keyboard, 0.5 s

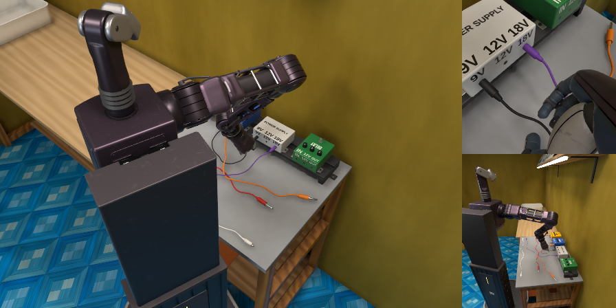R 43 1046 1018, -18 84 51, 85 40 -36, 10, tips 14 23 91, 14 56 92, 5 37 61, -8 34 54, -18 33 49. Base. Camera 1136, 0 73 68, 100 0 0

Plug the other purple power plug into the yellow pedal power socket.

> a136 r1 w8 q26 x1 middle 0 0 1 ring 0 0 1 little 0 0 1
